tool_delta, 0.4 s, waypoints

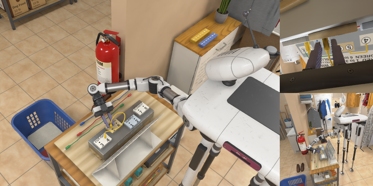R -89 1267 873, 47 39 -79, 86 0 52, 22. Base. Camera 2175, 5 75 66, 100 -6 0

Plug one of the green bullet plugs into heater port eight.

R485526405526538518500 B500500500
